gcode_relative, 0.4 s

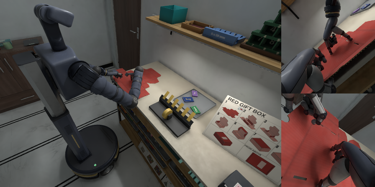R 543 -56 14, 0 -1 -100, 38 93 -1, 72, tips 15 -12 123, 14 106 123, 6 43 74, -10 40 66, -21 39 60. L 448 51 37, 37 -15 -92, -85 34 -40, 29, tips 16 -16 107, 16 -76 108, 6 -43 74, -10 -40 66, -21 -39 60. Base. Camera -147 -823 807, 53 52 -67, 71 -70 2

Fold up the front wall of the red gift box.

T1 G91 G1 X0.2 Y-0.1 Z-0.3 A0.0 B0.0 C0.0 S71.3
T1 M100 (thumb) 1.0 -0.1 0.0
T1 M100 (index) 1.4 -1.5 0.3
T2 G91 G1 X39.4 Y7.0 Z13.9 A4.1 B10.0 C0.3 S25.5
T2 M100 (thumb) 0.5 -1.9 -0.6
